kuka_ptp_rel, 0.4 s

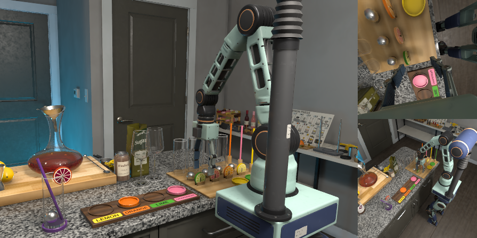R joints -9 10 -12 132 4 39 84, 371 -12 1018, 1 1 -100, -100 0 -1, 82. Torso joints 424. Base. Camera -521 728 1397, 81 -56 -16, -57 -82 2

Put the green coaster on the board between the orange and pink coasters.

PTP_REL {A1 10.42, A2 0.52, A3 -4.96, A4 -0.69, A5 1.57, A6 0.52, A7 -16.49}
